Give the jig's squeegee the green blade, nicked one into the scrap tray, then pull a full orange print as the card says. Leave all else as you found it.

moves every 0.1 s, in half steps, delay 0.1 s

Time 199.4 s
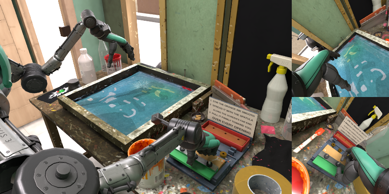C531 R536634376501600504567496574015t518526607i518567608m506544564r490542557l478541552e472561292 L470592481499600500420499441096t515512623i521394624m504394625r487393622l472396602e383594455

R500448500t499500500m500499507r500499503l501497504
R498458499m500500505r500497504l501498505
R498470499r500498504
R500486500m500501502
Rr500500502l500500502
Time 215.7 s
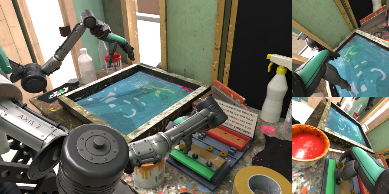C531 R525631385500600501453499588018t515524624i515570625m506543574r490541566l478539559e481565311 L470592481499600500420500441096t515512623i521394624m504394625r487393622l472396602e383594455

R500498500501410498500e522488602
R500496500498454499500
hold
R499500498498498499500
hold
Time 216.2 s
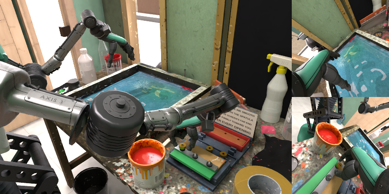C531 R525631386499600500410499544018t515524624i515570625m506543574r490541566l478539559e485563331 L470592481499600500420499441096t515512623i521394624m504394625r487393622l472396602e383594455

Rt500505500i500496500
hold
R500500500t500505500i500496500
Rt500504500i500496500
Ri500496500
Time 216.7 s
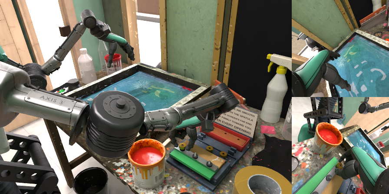C531 R525631385500600500410500544011t515529624i515567625m506543574r490541566l478539559e485563331 L470592481499600500420499441096t515512623i521394624m504394625r487393622l472396602e383594455

Rt500502499i500498499r500500499
Rt501507498i501493498m500500498r500500498l501501499
Rt501511497i501490497m500500497r500500497l501501497
R500500500500524500500t501508498i501494498m500500497r500500497
R498500499500568500500t500509498i501493498m500500497r500500497l501500497
R498500499500602500500t500510498i501492498m500500497r500500497e478502383
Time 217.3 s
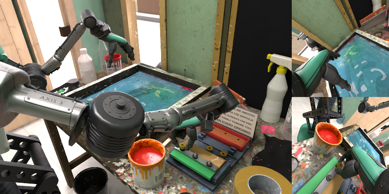C531 R525631386500600500413500549007t515531624i516563625m506544571r490541563l479540557e485563329 L470592481499600500420499441096t515512623i521394624m504394625r487393622l472396602e383594455

R498500499500614500500t501511497i501490497m500500497r500500497l500500498
R499500502499612502500t501511497i501488497m500500497r500500497l500500498
R501500502499606502500t502512496i502486496m500500497l500500498
R504500501500600500500t502513496m500500497r500501497l500501498
R502500499500590500500i502486495m500500497l500501498
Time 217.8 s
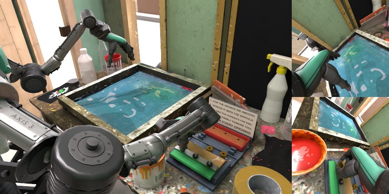C531 R524631386499600499489501599004t515534624i516562625m507544567r490540559l479540553e478561302 L469592481500600500420500441096t515512623i521394624m504394625r487393622l472396602e383594455

R502502499500580500500
R502502499498574499500m500501498r499501499l500501499
R503500497498574499500
R503500497498576499500
R506500495498582499500t502512496r500501499
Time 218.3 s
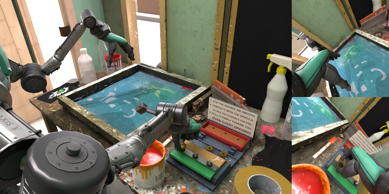C531 R524631387499600500557501582004t515534624i516562625m507545563r490542557l478541551e475557295 L470592481499600500420499441096t515512623i521394624m504394625r487393622l472396602e383594455

R506500495496596499500
R506500495496608499500
R506502495496614499500
R506502495496616499500
R504502495496616501500e509554597
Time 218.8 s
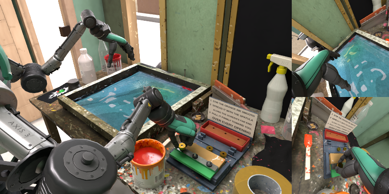C531 R525631387499600501600501510005t517533624i516561624m507545563r490543556l478541551e475568303 L470592481499600500420500441096t515512623i521394624m504394625r487393622l472396602e383594455

R501502496496614501500t500515495i501489497
R501502496496614501500
R501502498497604503500
R498502499497564503500
hold
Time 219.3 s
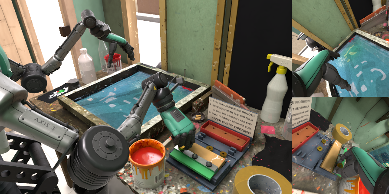C531 R526630387500600501561501421005t517533624i516561625m507545563r490543556l478541551e476579329 L470592481499600500420500441096t515512623i521394624m504394625r487393622l472396602e383594455

hold
R498504499500500500500t500512496
R498502499500502500500t500506498i501494498
R500502500500496500500t501500500i500501500
R499502502502458501500t500499500e508486461
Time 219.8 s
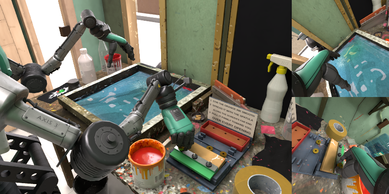C531 R526630387500600500551500414005t516533624i516561625m507545563r490543556l478541551e475580332 L470592481500600500420500441096t515512623i521394624m504394625r487393622l472396602e383594455

R499502502502414501500t500499500i500501500
R497500497500390500500t499498500i500502500
R497500497500384500500t499497500i500503500
R496500499502382501500t497494500i499505500m500499505r500498503l501498502e496444394
R496500499502382501500t496493500m500499506r500498506l500498505
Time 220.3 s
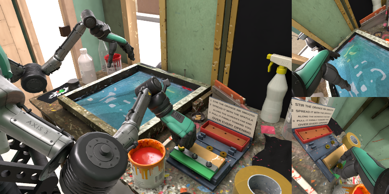C531 R525631387500600500595500467011t518529624i516565625m507545563r490543556l478541551e476574314 L470592481500600500420499441096t515512623i521394624m504394625r487393622l472396602e383594455

R496500499502382499500t498496500i499503500m500500506r500498506l501498505
R496498501504384499500m500500503r500500502l500500502
R498496501504398501500m500500502r500500502l500500502e499446460
R500496500504412499500m500500502r500500502l500500502
R500496500504420499500m500500502r500499503
